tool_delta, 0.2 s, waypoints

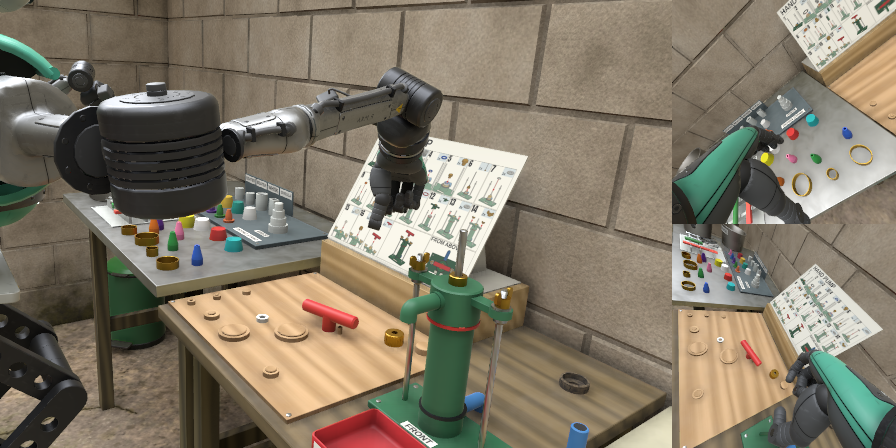R 74 232 809, -12 99 -1, 21 3 98, 22, tips 16 20 107, 17 71 108, 6 44 74, -10 40 66, -22 39 59. L -440 259 1294, 0 100 0, -81 0 -59, 96, tips 15 12 123, 21 -106 124, 4 -106 125, -12 -107 122, -28 -104 102. Camera 501, 2 27 96, 100 -6 0

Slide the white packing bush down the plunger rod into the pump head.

R533529527501507485499t500500499i500499500m500500501r500500500l500500500 L500500500500500500500
